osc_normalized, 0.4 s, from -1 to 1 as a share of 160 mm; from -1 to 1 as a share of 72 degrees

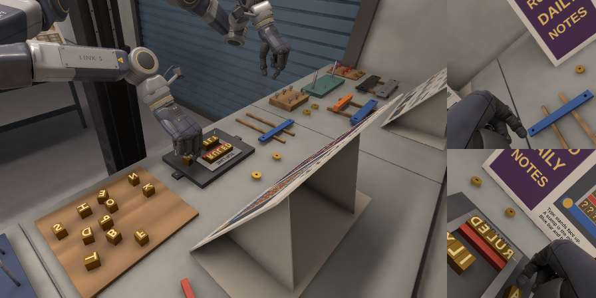R 420 -83 899, 0 1 -100, 98 18 0, 14, tips 15 26 125, 15 68 126, 6 44 74, -10 40 66, -22 39 59. L 414 281 1022, -3 1 -100, -100 2 3, 10, tips 15 -29 124, 15 -65 125, 6 -43 74, -10 -40 66, -21 -39 60. Base. Camera 826 -433 1305, -51 63 -59, 75 66 5

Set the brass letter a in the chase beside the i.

[0.000, 0.001, -0.054, 0.000, 0.000, 0.000, 0.70, 0.000, 0.000, 0.000, 0.000, 0.000, 0.000, 0.000, 0.000, 0.000, 0.000, 0.000, 0.000, 0.000, 0.000, 0.000, 0.000, 0.000, 0.000, 0.000, 0.000, 0.000, 0.80, 0.000, 0.000, 0.000, 0.000, 0.000, 0.000, 0.000, 0.000, 0.000, 0.000, 0.000, 0.000, 0.000, 0.000, 0.000, 0.000, 0.000, 0.000]
